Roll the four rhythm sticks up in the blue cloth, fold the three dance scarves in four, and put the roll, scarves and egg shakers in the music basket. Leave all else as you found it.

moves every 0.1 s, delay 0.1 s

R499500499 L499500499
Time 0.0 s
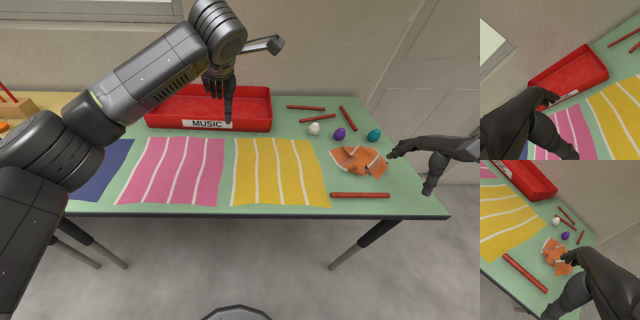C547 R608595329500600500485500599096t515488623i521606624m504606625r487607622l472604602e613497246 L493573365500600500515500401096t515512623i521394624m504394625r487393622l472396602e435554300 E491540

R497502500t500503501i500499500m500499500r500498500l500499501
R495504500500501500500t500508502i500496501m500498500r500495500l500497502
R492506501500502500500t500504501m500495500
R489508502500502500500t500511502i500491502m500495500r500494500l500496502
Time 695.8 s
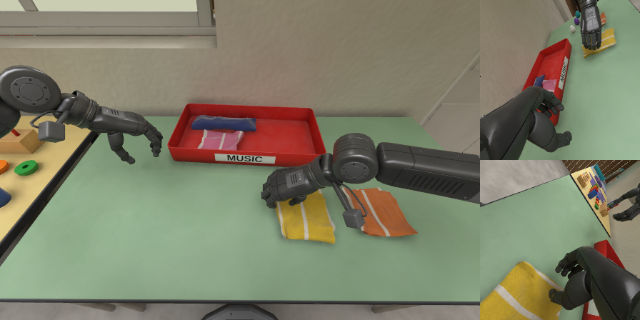C547 R529619318505598521400506498033t515523625i521570625m504571625r487571622l472574610e621559280 L441590336500600500414500450042t514481624i521425625m504425626r488424622l472422609e373561266 E500540

R500518500500497503500
R500517500
R501514500
R500510499
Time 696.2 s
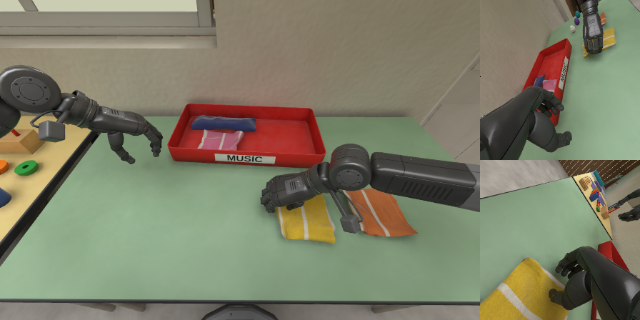C547 R529625318502598521400503496033t515523625i521570625m504571625r487571622l472574610e621562279 L441590336500600500414500450042t514481624i521425625m504425626r488424622l472422609e373561266 E500540

R500506499
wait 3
R500501500
R500502500
R500503500
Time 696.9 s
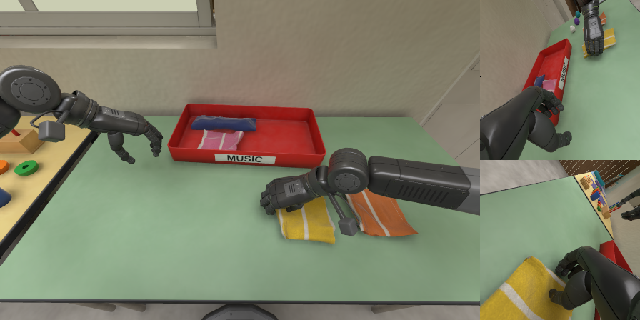C547 R529626318502598521400503496033t515523625i521570625m504571625r487571622l472574610e621563279 L441590336500600500414500450042t514481624i521425625m504425626r488424622l472422609e373561266 E500540

R501504500
R501504500i500501500
hold
hold
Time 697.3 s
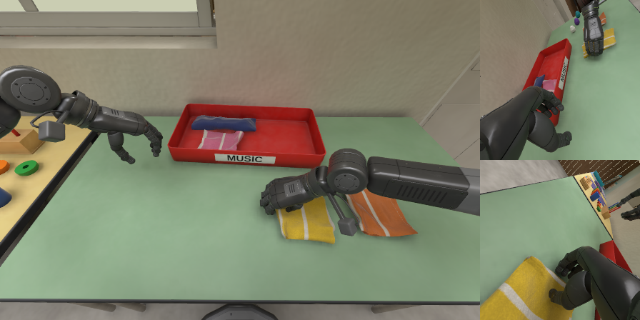C547 R529627318502598521400503496032t515523625i521570625m504571625r487571622l472574610e621563279 L441590336500600500414500450042t514481624i521425625m504425626r488424622l472422609e373561266 E500540

hold
Rt500503500r500496500l500495500
R503504500t500507499i500498500m500498500r500494500l500494500
R504504500500500500500
R504504501t500505499i500497500r500496500l501497500
R504504501500500500500m500498500l501498500
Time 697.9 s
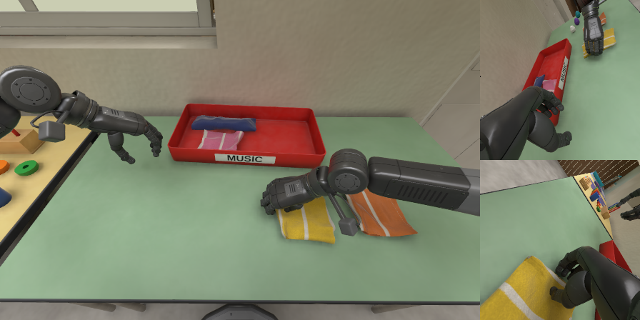C547 R529627318501598521400502496027t515528624i521570625m504569625r487566622l472568610e621563279 L441590336500600500414500450042t514481624i521425625m504425626r488424622l472422609e374561266 E500540

R505504500500500500500t500502500i500496500r500498500l500498500
R505504500
R505504500500500500500t500502500m500498500r500499500l500498500
R504504500t500502499i500496499r500498500
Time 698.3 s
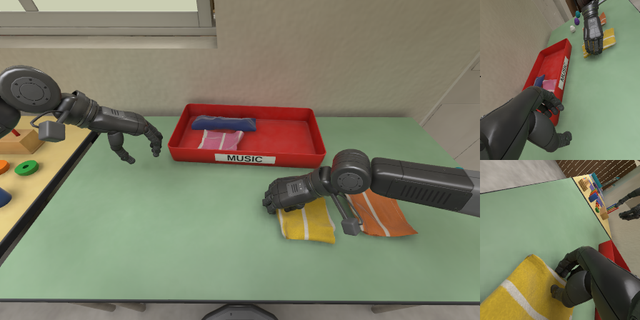C547 R530627318500598521400501496022t515531624i521568625m504568625r487564622l472566610e622564278 L441590336500600500414500450042t514481624i521425625m504425626r488424622l472422609e374561266 E500540

Rt500502499m500498499l500498500
hold
Rt500501500
Ri500498500
Rt500502500i500497500m500499500
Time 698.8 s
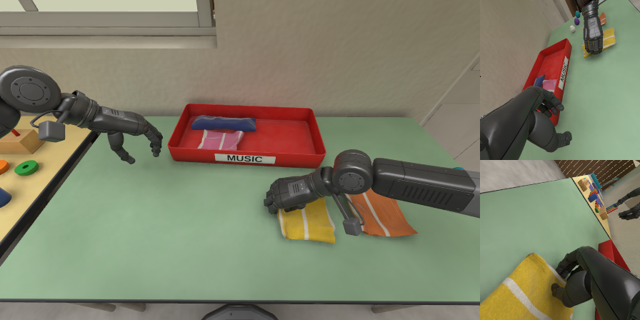C547 R531627318499598521400500496017t515533623i520566625m504565624r487562622l472564610e622564277 L441590336500600500414500450042t514481624i521425625m504425626r488424622l472422609e374561266 E500540

R503503499t500506498i500495499m500498500
R503504499500499500500t501507498i500494499
R504504500500499501500t501507498m500498500r500499500l500499500
R503503500i500497500
R504503500500500501500i500497500m500498500r500498500l500498500
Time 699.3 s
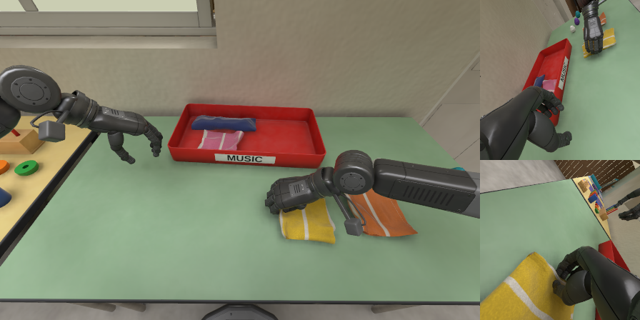C547 R531627318498598521400499495008t516540621i520562624m504563624r487562622l472564610e623564277 L441590336500600500414500450042t514481624i521425625m504425626r488424622l472422609e374561266 E500540

hold
R504504499t500502500i500497500m500498500r500498500l500498500
R503504499500500501500
Ri500497500m500498500r500498500
